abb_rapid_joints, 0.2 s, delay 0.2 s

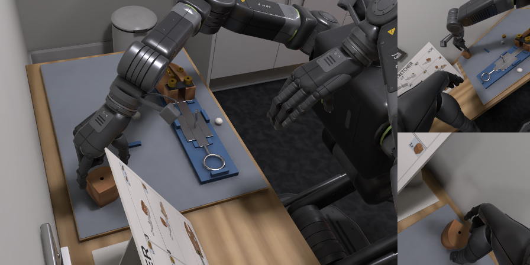R joints 122 3 -100 57 91 -61 33, 677 62 76, 0 0 -100, 91 41 0, 51, tips 15 2 125, 15 92 126, 7 43 74, -10 40 66, -22 39 60. L joints 138 35 -59 130 109 -114 99, 310 107 208, 0 0 -100, -100 0 0, 96, tips 15 12 123, 21 -106 124, 4 -106 125, -13 -107 122, -28 -104 102. Torso joints 142. Camera 715 605 718, -27 -66 -70, -95 30 9
T_ROB_R: MoveAbsJ [121.8,3.4,-99.8,57.0,91.1,-60.9,32.7], vmax, fine, tool0;
T_ROB_R: g_MoveTo 51.3;
T_ROB_R: Set_thumb [14.8,1.5,124.6];
T_ROB_R: Set_index [15.0,92.4,125.6];
T_ROB_R: Set_middle [6.5,43.3,73.8];
T_ROB_R: Set_ring [-9.6,40.4,65.7];
T_ROB_R: Set_little [-21.7,39.1,59.5];
T_ROB_L: MoveAbsJ [138.1,34.6,-58.9,129.7,108.8,-113.8,98.7], vmax, fine, tool0;
T_ROB_L: g_MoveTo 96.0;
T_ROB_L: Set_thumb [15.1,12.0,123.1];
T_ROB_L: Set_index [21.1,-105.7,124.2];
T_ROB_L: Set_middle [4.0,-106.2,125.3];
T_ROB_L: Set_ring [-12.5,-106.9,121.5];
T_ROB_L: Set_little [-28.1,-104.4,102.2];
Set_torso [142.4];

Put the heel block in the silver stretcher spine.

T_ROB_R: MoveAbsJ [120.3,4.0,-100.4,58.8,89.3,-59.3,34.3], vmax, fine, tool0;
T_ROB_R: g_MoveTo 50.9;
T_ROB_R: Set_thumb [14.8,1.6,124.6];
T_ROB_R: Set_index [15.0,92.5,125.6];
T_ROB_R: Set_middle [6.5,42.9,73.6];
T_ROB_R: Set_ring [-9.6,40.3,65.3];
T_ROB_R: Set_little [-21.5,39.3,58.7];
